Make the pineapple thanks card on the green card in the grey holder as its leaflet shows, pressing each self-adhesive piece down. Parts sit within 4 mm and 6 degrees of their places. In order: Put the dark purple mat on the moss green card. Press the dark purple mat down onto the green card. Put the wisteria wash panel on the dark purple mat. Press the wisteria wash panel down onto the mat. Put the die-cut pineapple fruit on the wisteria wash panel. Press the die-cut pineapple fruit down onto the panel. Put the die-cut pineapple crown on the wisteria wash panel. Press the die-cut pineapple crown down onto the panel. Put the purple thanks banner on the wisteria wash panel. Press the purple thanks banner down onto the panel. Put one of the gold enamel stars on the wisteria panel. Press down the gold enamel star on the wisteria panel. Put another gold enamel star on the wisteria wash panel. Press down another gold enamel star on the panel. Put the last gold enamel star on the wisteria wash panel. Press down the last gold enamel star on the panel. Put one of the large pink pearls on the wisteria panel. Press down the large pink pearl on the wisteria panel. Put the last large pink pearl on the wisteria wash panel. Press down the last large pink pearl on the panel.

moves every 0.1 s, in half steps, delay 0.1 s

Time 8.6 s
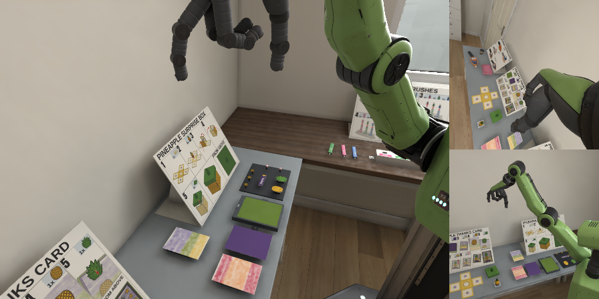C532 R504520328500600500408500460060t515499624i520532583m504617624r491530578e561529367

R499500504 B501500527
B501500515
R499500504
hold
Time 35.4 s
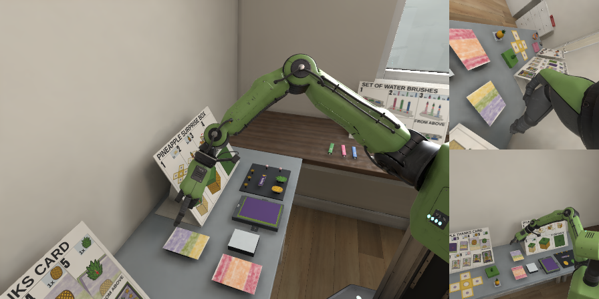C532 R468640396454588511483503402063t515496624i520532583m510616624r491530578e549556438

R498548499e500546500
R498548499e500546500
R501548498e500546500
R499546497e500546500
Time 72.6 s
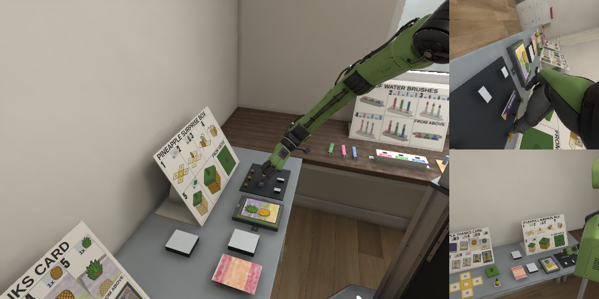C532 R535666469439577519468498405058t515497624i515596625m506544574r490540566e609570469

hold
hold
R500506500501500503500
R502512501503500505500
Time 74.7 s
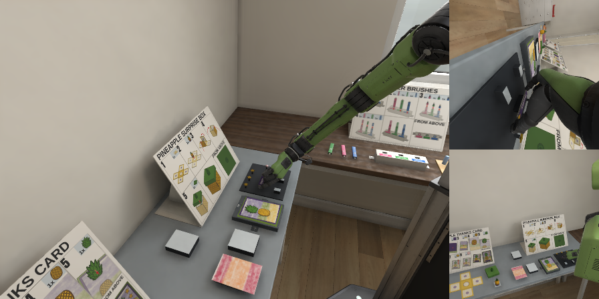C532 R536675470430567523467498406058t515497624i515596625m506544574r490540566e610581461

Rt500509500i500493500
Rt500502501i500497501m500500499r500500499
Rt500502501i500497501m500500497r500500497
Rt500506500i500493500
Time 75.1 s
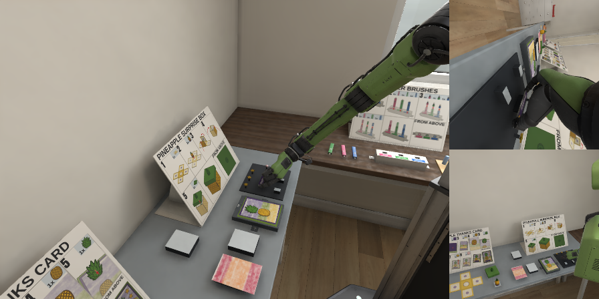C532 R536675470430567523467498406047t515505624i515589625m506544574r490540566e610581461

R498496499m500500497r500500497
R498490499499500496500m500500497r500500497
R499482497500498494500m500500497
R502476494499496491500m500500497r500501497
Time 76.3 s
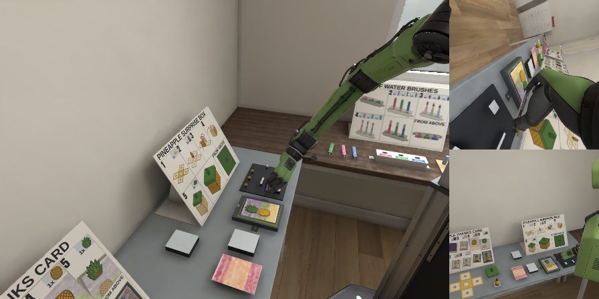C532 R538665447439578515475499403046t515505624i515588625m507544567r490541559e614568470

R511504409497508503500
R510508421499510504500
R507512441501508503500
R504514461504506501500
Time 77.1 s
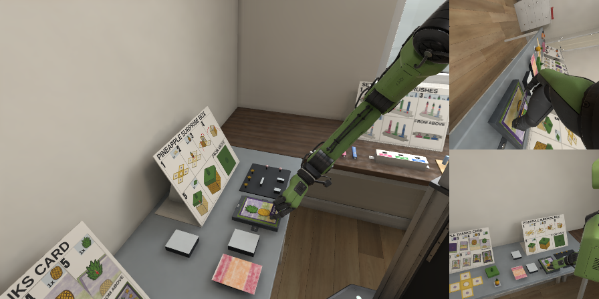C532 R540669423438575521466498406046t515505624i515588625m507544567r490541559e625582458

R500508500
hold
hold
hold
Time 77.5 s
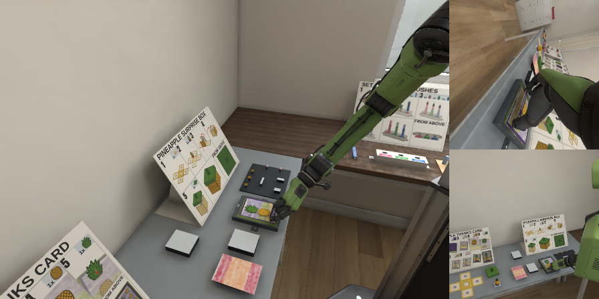C532 R541672423436574522466499406046t515505624i515588625m507544567r490541559e625584456

hold
hold
R500502500
hold
R500502500
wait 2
Rt500505500i501496500
Rt500502500i500499500
Rt500499500i500501500
Rt500498500i500502500
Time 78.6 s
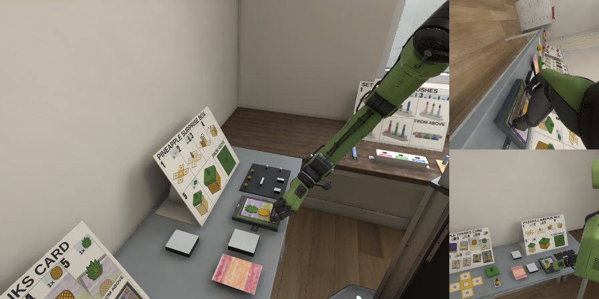C532 R541672423437574522466499406046t515505624i515589625m507544567r490541559e625584456

Rt500496500i500503500
Rt500495500i500504500
Rt500497500i500504500m500500502r500500502
Ri500502500m500500504r500499504
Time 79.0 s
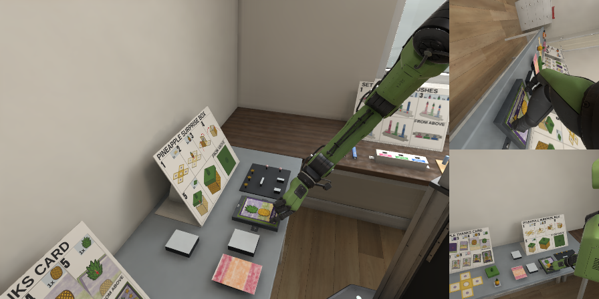C532 R541672423437574522466499406053t515500624i515593625m507544567r490541559e625584456

R500498500m500500505r500499505
R500492500503500499500m500500505r500499504
R501486503506498496500r500500503
R508486520506496496500
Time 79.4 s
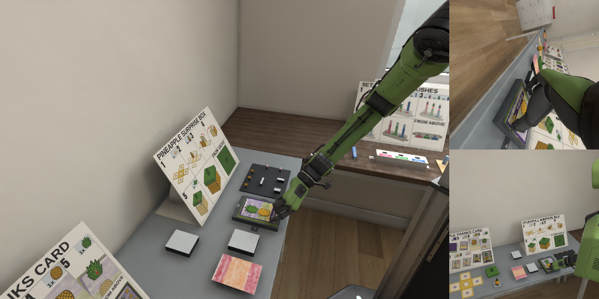C532 R541671423437574523466500406054t515500624i515594625m507543573r490540565e625584456

R514490540504494495500
R518496553504494495500
R518502553504494495500
R512510534503498497500
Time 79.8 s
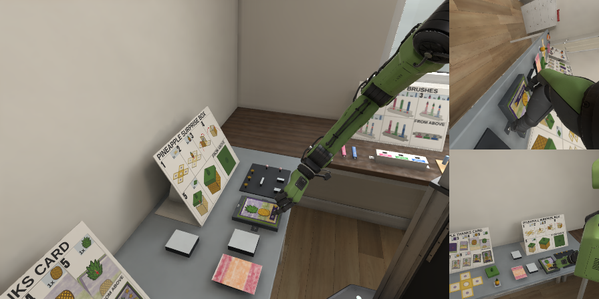C532 R543670430439576523469504405054t515500624i515594625m506544574r490540566e624578462

R505516510502502501500
R501514498
hold
hold
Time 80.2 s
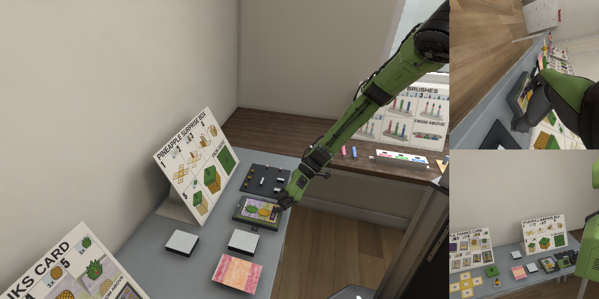C532 R545672434439576523470505405053t515500624i513593625m506544574r490540566e624577463

R499504502i503501501
R499500502t500504500i503495501m500500501
R496486507499498497500t500512500i502488500
R491470514495494496500t500512500i502489500
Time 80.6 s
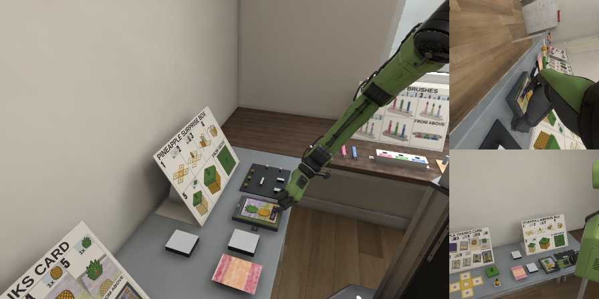C532 R545672434439576523470504405052t515501624i513593625m506544574r490540566e624577463

R476454528493488496500t500511500i500489500
R460450544493488496500t500511500i500488500
R444456559494490498500t500510500i500488500
R434466566496494501500t500509500i500494500
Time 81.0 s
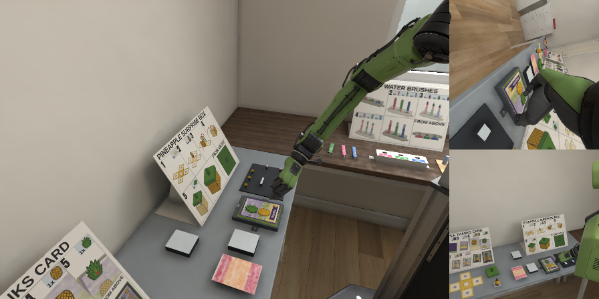C532 R539663441440579514477500403027t515517624i515575625m506544575r490540566e616568471

R430474571496500505500t500498500
R432478572495504509500t501509498i502488497m500500498r500500499
R442482565494506511500t500502500i500497500m499500500r500500501
R453486552496506511500t501510498i501491498m500500499r500500499
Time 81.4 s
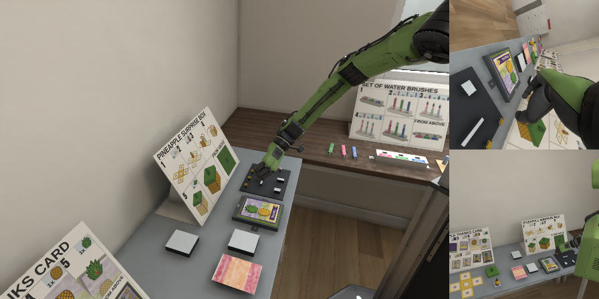C532 R527657454438577511478496403020t515521624i515569625m507543574r490540566e605563473

R467490535497504509500t502522493i503480493m500500497r500500498
R480494523497502508500t500499501i500503501m500500501r500500501
R490498511r500500501
Rm500500502
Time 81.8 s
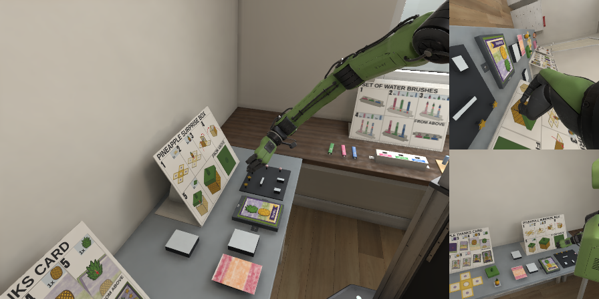C532 R519655462433573511475492403000t516538621i518553621m506543572r490540564e601565471

Ri499506501
hold
hold
R500510500e500510500
R500526500e500526500
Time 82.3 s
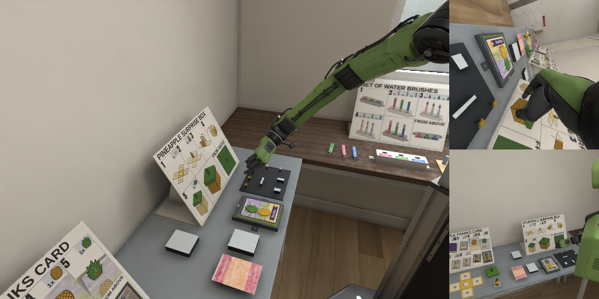C532 R519655463432573511475492404016t515525625i516569626m506543574r490540566e601565471

R500542500e500542500
R498550499e501548498
R498548499e500548500
R498534499e500534500
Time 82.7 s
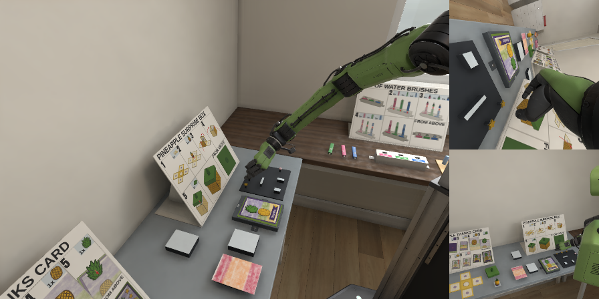C532 R519662463433573511475492404016t515525625i515569626m506543574r490540566e601573471

hold
hold
hold
hold
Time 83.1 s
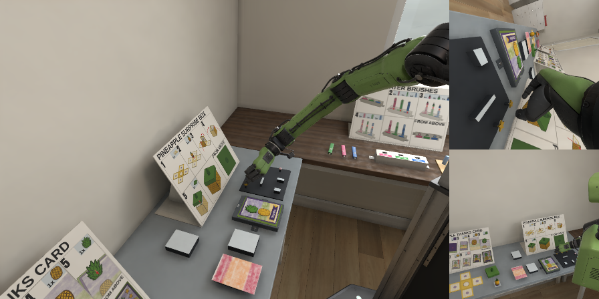C532 R518667463433573511475492403016t515525625i515569626m506543574r490540566e601577471

hold
R502508501502502501500
R502514501501506503500
R503522499503508503500
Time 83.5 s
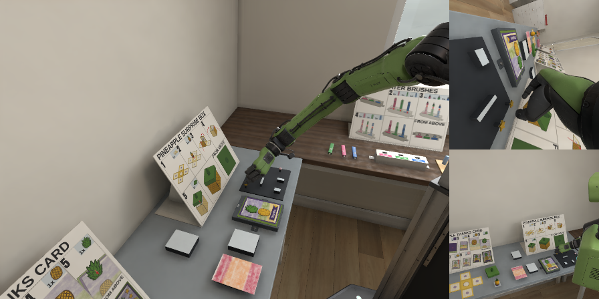C532 R519667463433573512475492404016t515525625i515569626m506543574r490540566e601578471

R503526499505508504500
R503526499505508504500
R500522500505506504500
R501516498503504503500
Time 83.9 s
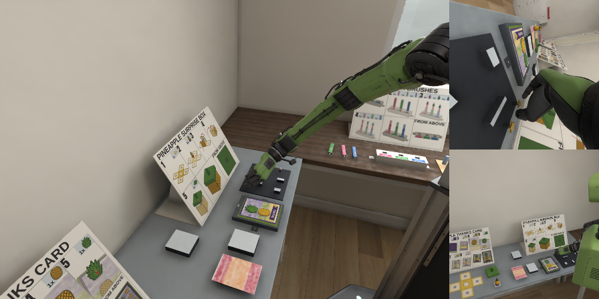C532 R519672463431570518469494405016t515525625i515569626m506543574r490540566e603583468

R501512498
R501506498500502500500
hold
hold
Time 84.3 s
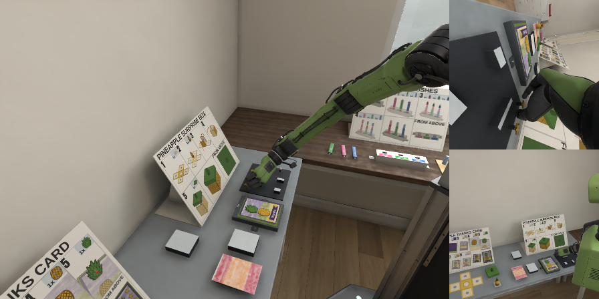C532 R519675463431570520467495406016t515525625i515569626m506543574r490540566e604586467

hold
Rt500507500i500494500
hold
Rt500507500i500494500
Rt500506500i500494500
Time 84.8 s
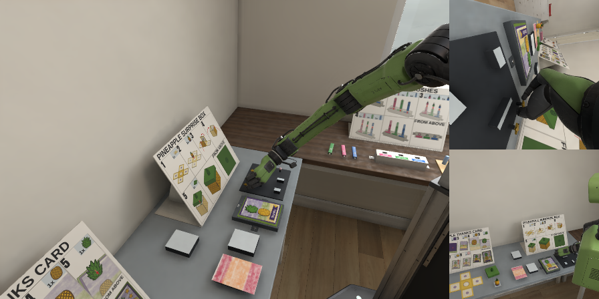C532 R519675463431570520467495406008t515530625i516564626m506543574r490540566e604585467

Rt500505500i501494500
Rt500506500i501493500
Rt500502499i500497499
Rt500506498i501493498m500500499r500500499
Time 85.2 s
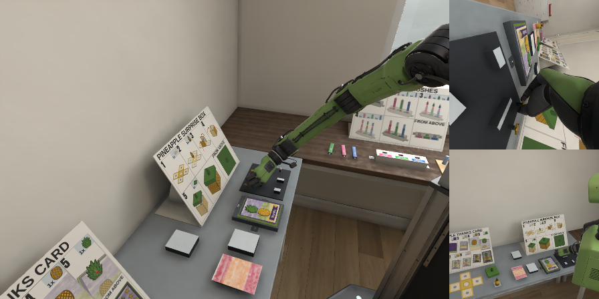C532 R519674463431570520468495406002t515534625i516560627m506543574r490540566e604585467

R499496502t500507497i501492497m500500497r500500497
R499490502499500497500t500508498
R500480500498498493500i501492498m500500497r500500497
R500474494499494489500m500500497r500500497
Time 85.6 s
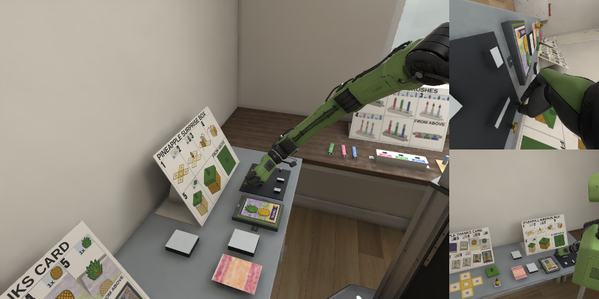C532 R519673463432571520467495406001t515535625i516559626m506544571r490541563e604584467

R501466479500492487500m500500497
R503462459499490485500
R504468436496492486500t501507498m500500497r500501498
R508480418497496491500
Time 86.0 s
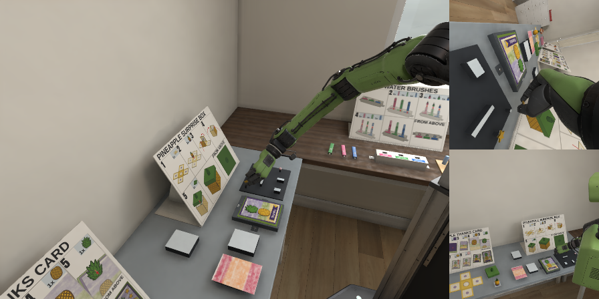C532 R519667459437576516472497404001t515535625i516559626m506544569r490541561e601575472

R511494417497500497500
R510506427497506501500
R508514446499508504500
R505516466501508504500
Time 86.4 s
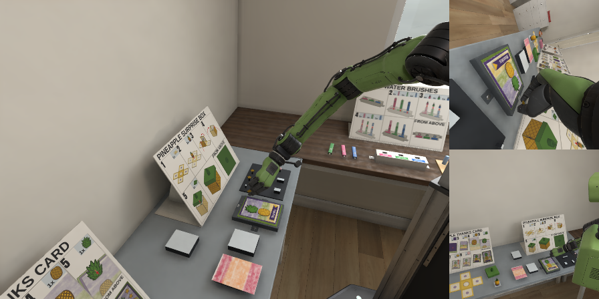C532 R521666441440578515470496405001t515535625i516559626m507544566r490542559e603575473

R501518484501506504500
R500520494500504506500
R500520500500502506500
R500514500501500504500
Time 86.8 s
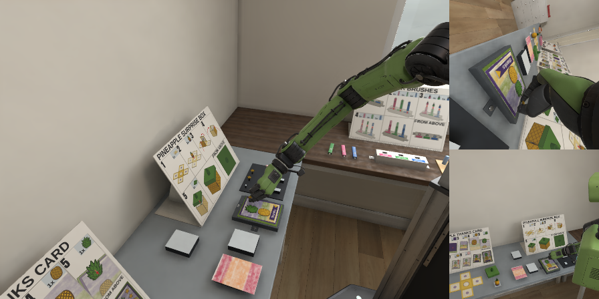C532 R522670438437576518467495406001t515535625i516559626m507544566r490542559e607582469

R503508499501500503500
hold
R500502500
hold
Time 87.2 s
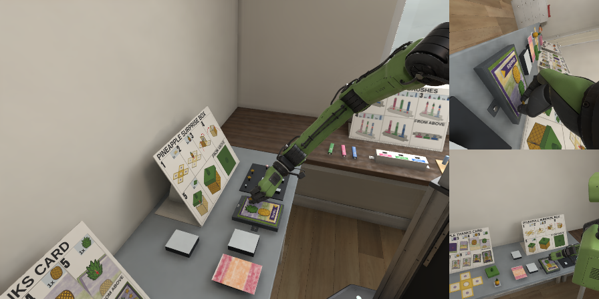C532 R522672438436575519467495406001t515535625i516559626m507544566r490542559e609584467

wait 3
Rt502507498
hold
hold
Rt500504499i500496499
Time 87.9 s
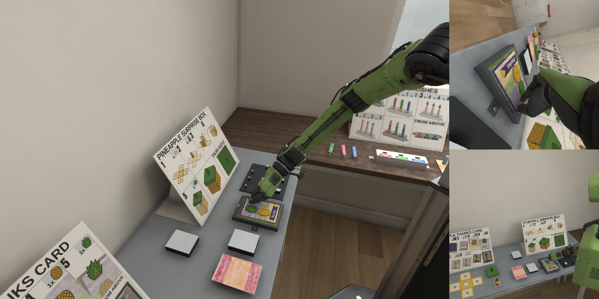C532 R522672438436574519467495406001t516535625i516559626m507544566r490542559e609585467

Rt499500500i500501500
Rt499498500i500501500
Rt500497500i500503500
Rt500496500i500504500
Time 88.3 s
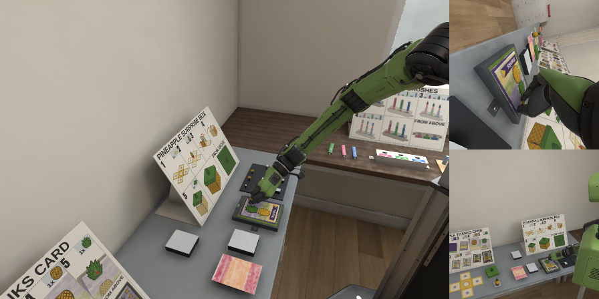C532 R522672438436574519467495406003t515534625i516560626m507544566r490542559e609585467

Rt500495500i499505500m500500502r500499502
Rt500498499i499503499m500499503r500499504
R499500497m500498504r500499505
Ri500500499m500499504r500500504
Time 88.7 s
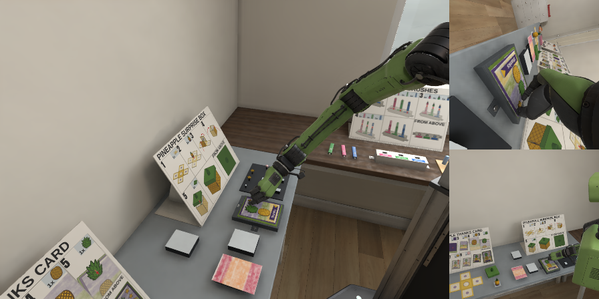C532 R522672438436574519467495406010t515529625i515565626m507543568r490541561e609585467

Rm500500502r500500503
R500496500505500497500i500499500m500500502
R501490498512502496500m500501502
R502486507515502492500r500500501
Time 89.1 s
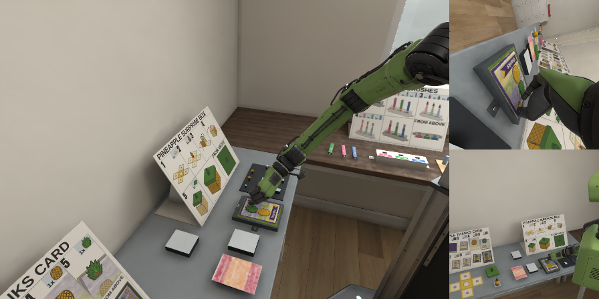C532 R522671438436574520466496406009t515530624i515565625m507542572r490540565e608584467

R507490523515500492500
R508500528512500496500m499501501
R506512515506502500500
R503516503
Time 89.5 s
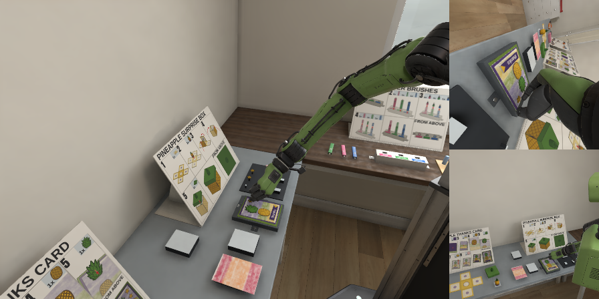C532 R523670442440575528466507406009t515530624i515564625m507543573r490540566e607580470

hold
Ri500502501
hold
Ri500504501
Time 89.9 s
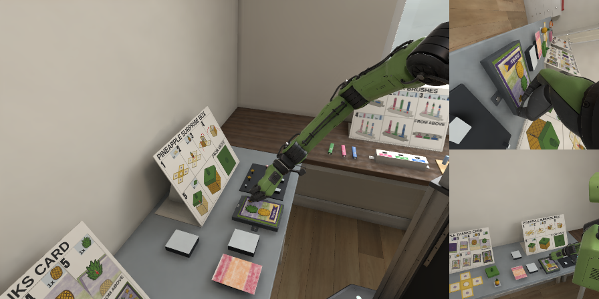C532 R523671442439574529465507407008t515530624i515561625m506544574r490540566e608582469

R504502508499498497500t499495500i499511501
R503492509495496496500i499512501
R501482522491490495500t500496500i500512501
R499470540490484492500i500505500
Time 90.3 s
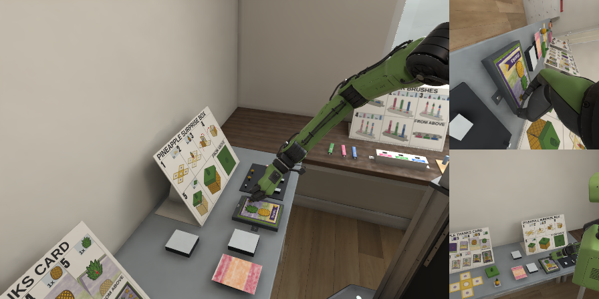C532 R523671442439575527466506406014t515526624i515568625m506544574r490540566e607580470

R499470561488482492500i500498500
R499476580487486494500i500496500
R499488592490494499500
R500496595492500504500
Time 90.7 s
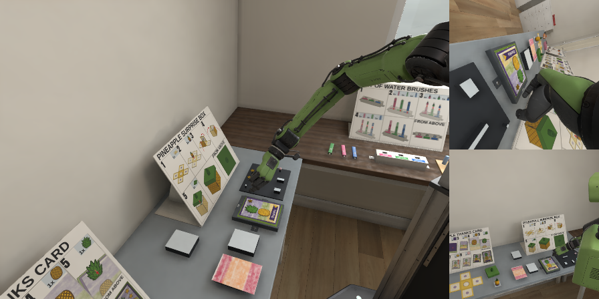C532 R523666451441579515476500403018t515525624i515572626m506544574r490540566e600570475

R501502585492506510500
R502508568493508515500
R502512545495508515500
R501512523496506513500
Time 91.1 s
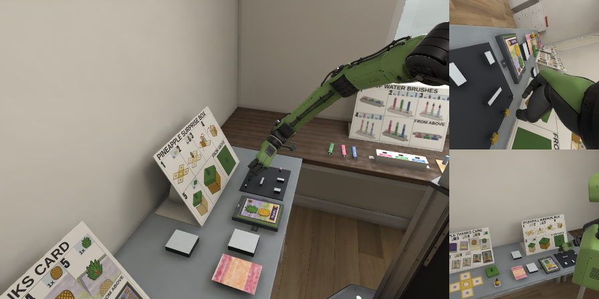C532 R523665471437577510475492403017t515525624i515570626m506544574r490540566e600574473

R499508508
hold
hold
R500500500
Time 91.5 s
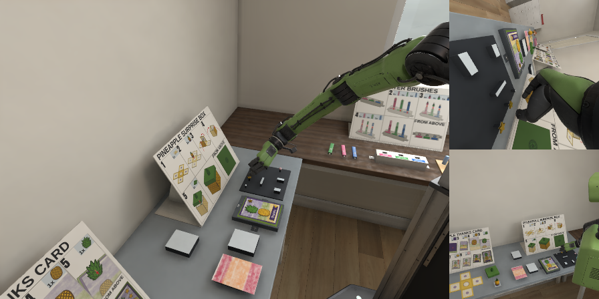C532 R523667474432573510473489404017t515525624i515570626m506544574r490540566e601579470

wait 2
R500506500501502503500
R502514501503504503500
R504522499505506504500
R504526499508506503500
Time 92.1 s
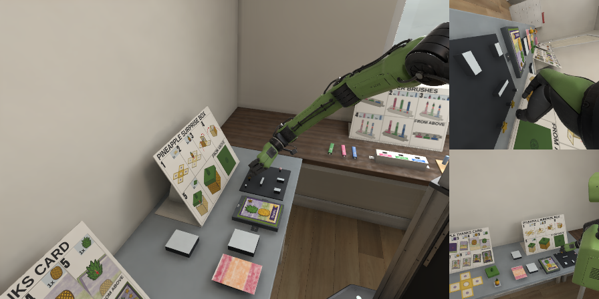C532 R523669474432572513472490405017t515525624i515570626m506544574r490540566e601580470

R503526499509506503500
R501524498508506503500
R501516498506504502500
R500510500504502501500
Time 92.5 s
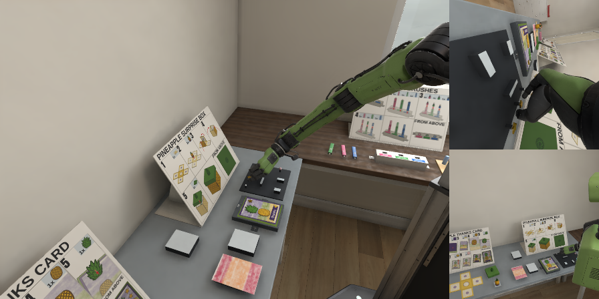C532 R524674474431569519468494406017t515525624i515570626m506544574r490540566e603584467

hold
R500502500
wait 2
Rt500504501i500494500
hold
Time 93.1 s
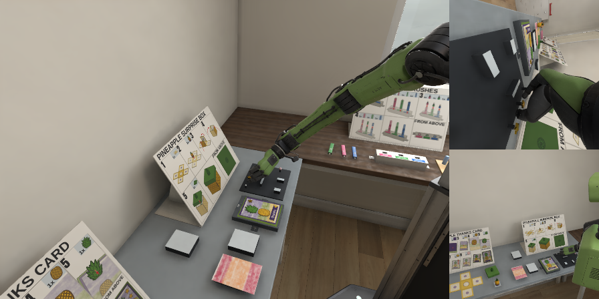C532 R524674474431569521467495406017t515525624i515570626m506544574r490540566e603585466

Rt500504500i500493499
Rt500506500i500493500
Ri500494500
Rt500505500i500495500
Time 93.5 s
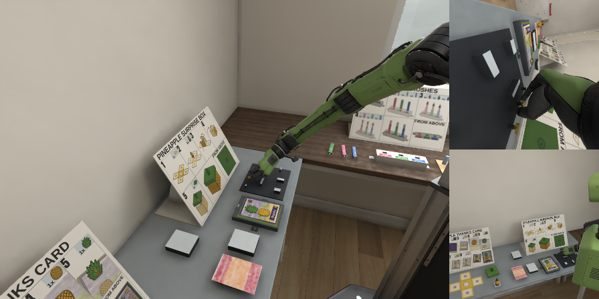C532 R524674474431569521467495406007t515531625i516561626m506544574r490540566e603585466

R500500500t500505499i500500499
Rt500506499
Rt500502499i501495499
Rt500505499i501490498m500500498r500500498
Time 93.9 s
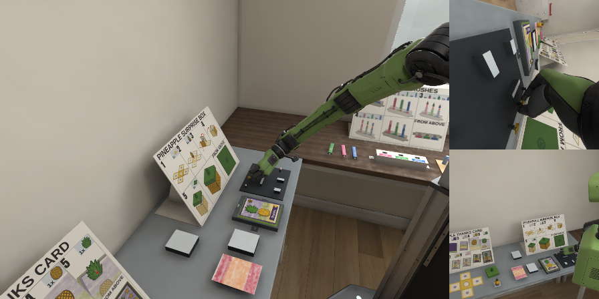C532 R524674474431569521467495406003t515535624i516561626m506544574r490540566e603585466

R500496500m500500497r500500497
R500490500497500495500m500500497
R499482497496498492500t501506498i501493498m500500497r500500497
R499476491497494489500m500500497r500500497
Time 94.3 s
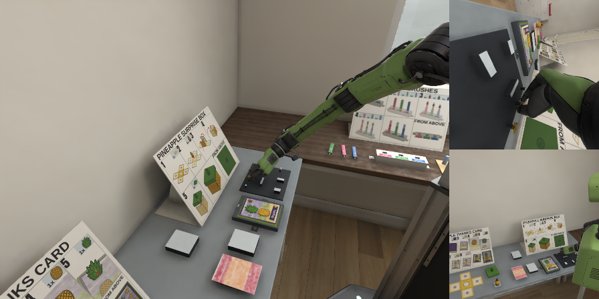C532 R524674474431570520467495406002t515534625i516558626m506544571r490540564e603584467

R499470477499490485500i501495499m500500497
R502464450496486482500i501495498m500500497r500501498
R506468424494486481500
R508478408495490484500
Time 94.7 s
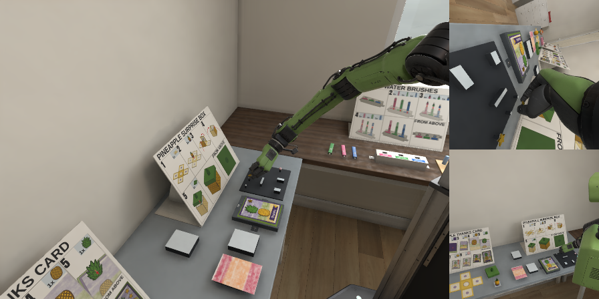C532 R524668469438577515473496404002t515534624i516558626m506544568r490541561e602575473

R508488399496494488500
R510496396496500494500
R511504403497506501500
R511510417499512504500
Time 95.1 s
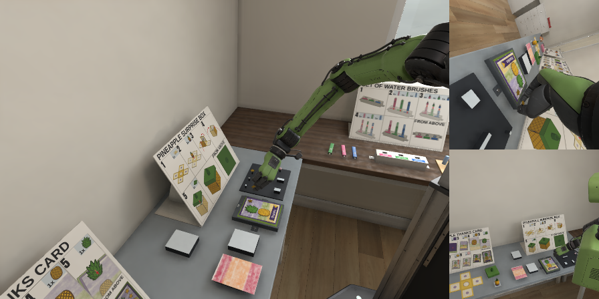C532 R526666449444582510476495403002t515534624i516558625m506544567r490541560e600569475

R508512439501512504500
R506514464503510505500
R501514484504508506500
R502518494503504505500
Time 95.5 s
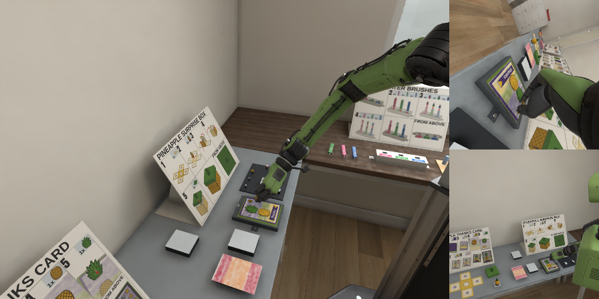C532 R527668436442580516468495405002t515534624i516558625m506544567r490541560e607577472

R501518498501502504500
R502516501501502504500
R500510500
R500504500499500502500
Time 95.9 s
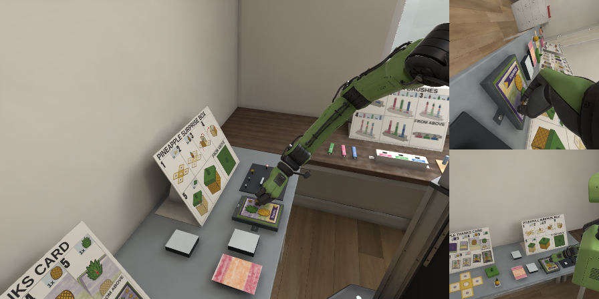C532 R527672435440578518466495406002t515534624i516558625m506544567r490541560e610582469

hold
hold
Rt502504499i500496499r500500499
Rt501501500i500499500r500500499
Rt500499500i500501500r500500501
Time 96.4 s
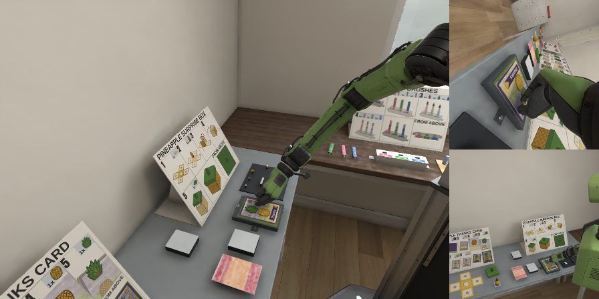C532 R527672435440578517466495406002t514534624i516558625m506544567r490541560e610583469

Rt500498500i500502500r500500501
Rt500496500i500503500
Ri500503500
Rt501496500
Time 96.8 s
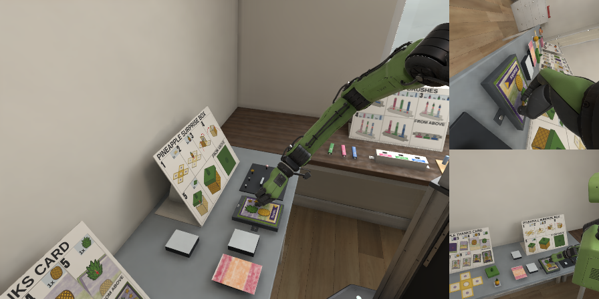C532 R527672435440578517466495406004t514533624i516560626m506544567r490541560e610583469

Rt500498500m500500501
R501498498502500501500i499502500
R499490497508502496500
R500484500515502494500
